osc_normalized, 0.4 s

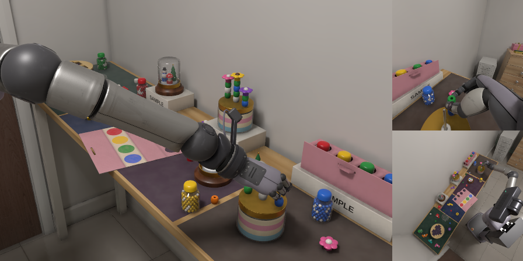R 622 -482 127, 64 29 -71, 42 -91 0, 5, tips 14 26 105, 14 50 106, 6 38 53, -9 36 47. Base. Camera 224 -1050 609, 32 82 -47, 93 -36 1

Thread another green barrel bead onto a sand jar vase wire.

[-0.002, -0.002, -0.071, 0.000, 0.000, 0.000, 1.00, 0.000, 0.000, 0.000, 0.000, 0.000, 0.000, 0.000, 0.000, 0.000, 0.000, 0.000, 0.000, 0.000, 0.000, 0.000]
